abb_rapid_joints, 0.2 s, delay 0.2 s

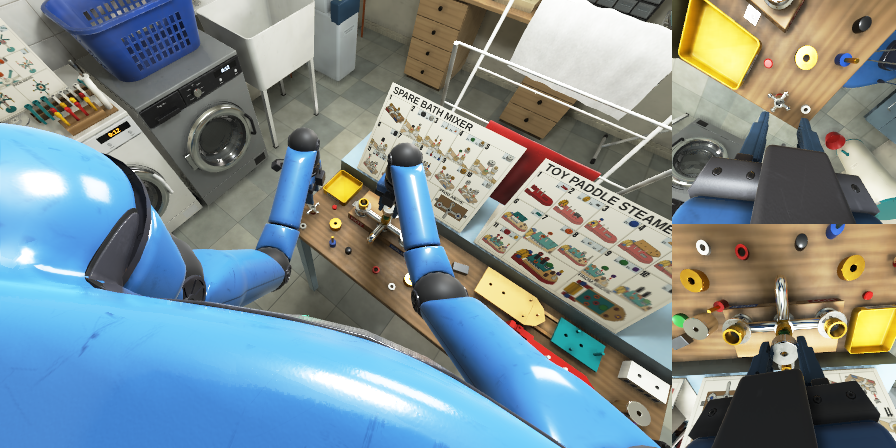R joints -29 33 69 0 -102 -141, 559 47 144, 0 0 -100, 18 98 0, 37. L joints 10 16 92 0 -109 -93, 524 293 131, 0 -1 -100, -99 -13 0, 42. Torso joints 811. Base. Camera 90 25 868, 44 18 -88, 39 -92 0
T_ROB_R: MoveAbsJ [-28.9,32.9,68.6,-0.2,-101.6,-140.7], vmax, fine, tool0;
T_ROB_R: g_MoveTo 36.7;
T_ROB_L: MoveAbsJ [10.1,16.3,92.4,0.4,-108.6,-92.6], vmax, fine, tool0;
T_ROB_L: g_MoveTo 42.1;
Set_torso [811.4];
Set_base [0.0,0.0,0.0];

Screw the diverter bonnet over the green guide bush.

T_ROB_R: MoveAbsJ [-28.9,32.5,62.9,-0.3,-95.4,-140.7], vmax, fine, tool0;
T_ROB_R: g_MoveTo 25.5;
T_ROB_L: MoveAbsJ [10.1,16.3,92.5,0.4,-108.6,-92.7], vmax, fine, tool0;
Set_base [-0.1,0.0,0.0];
